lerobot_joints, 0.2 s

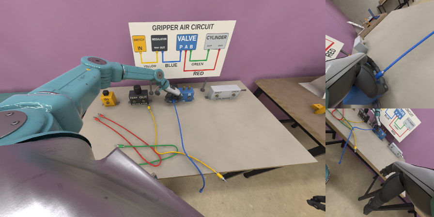R joints 108 105 -118 127 94 -45 -27, 331 -372 977, 0 0 -100, 73 68 0, 96, tips 15 -12 123, 21 106 124, 4 106 125. L joints 83 45 -104 68 121 -37 -46, 573 267 892, -3 -3 -100, -65 76 0, 8, tips 18 -31 106, 18 -61 107, 6 -45 63. Torso joints 354. Base. Head 34 49. Camera 117 44 1408, 55 37 -75, 56 -83 0
{"right_j1.pos": 108.4, "right_j2.pos": 104.9, "right_j3.pos": -118.4, "right_j4.pos": 126.8, "right_j5.pos": 94.0, "right_j6.pos": -45.4, "right_j7.pos": -27.1, "right_grip.pos": 100, "right_thumb_x.pos": 15.0, "right_thumb_y.pos": -12.0, "right_thumb_z.pos": 123.1, "right_index_x.pos": 21.2, "right_index_y.pos": 105.6, "right_index_z.pos": 124.2, "right_middle_x.pos": 4.1, "right_middle_y.pos": 106.3, "right_middle_z.pos": 125.3, "left_j1.pos": 83.1, "left_j2.pos": 45.4, "left_j3.pos": -103.8, "left_j4.pos": 67.6, "left_j5.pos": 120.9, "left_j6.pos": -36.6, "left_j7.pos": -45.7, "left_grip.pos": 8, "left_thumb_x.pos": 18.3, "left_thumb_y.pos": -30.6, "left_thumb_z.pos": 105.9, "left_index_x.pos": 18.2, "left_index_y.pos": -61.5, "left_index_z.pos": 106.8, "left_middle_x.pos": 6.5, "left_middle_y.pos": -44.8, "left_middle_z.pos": 62.6, "t1.pos": 354.4, "forward.pos": 0.0, "left.pos": 0.0, "turn_left.pos": 0.0, "pan.pos": 34.1, "tilt.pos": 48.8}

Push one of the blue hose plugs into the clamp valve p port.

{"right_j1.pos": 108.4, "right_j2.pos": 104.9, "right_j3.pos": -118.4, "right_j4.pos": 126.8, "right_j5.pos": 94.0, "right_j6.pos": -45.4, "right_j7.pos": -27.1, "right_grip.pos": 100, "right_thumb_x.pos": 15.0, "right_thumb_y.pos": -12.0, "right_thumb_z.pos": 123.1, "right_index_x.pos": 21.2, "right_index_y.pos": 105.6, "right_index_z.pos": 124.3, "right_middle_x.pos": 4.0, "right_middle_y.pos": 106.3, "right_middle_z.pos": 125.3, "left_j1.pos": 83.1, "left_j2.pos": 45.4, "left_j3.pos": -103.8, "left_j4.pos": 67.6, "left_j5.pos": 120.9, "left_j6.pos": -36.5, "left_j7.pos": -45.7, "left_grip.pos": 9, "left_thumb_x.pos": 18.3, "left_thumb_y.pos": -30.3, "left_thumb_z.pos": 105.9, "left_index_x.pos": 18.2, "left_index_y.pos": -62.9, "left_index_z.pos": 106.6, "left_middle_x.pos": 6.5, "left_middle_y.pos": -44.3, "left_middle_z.pos": 65.1, "t1.pos": 354.5, "forward.pos": 0.0, "left.pos": 0.0, "turn_left.pos": 0.0, "pan.pos": 34.0, "tilt.pos": 48.8}
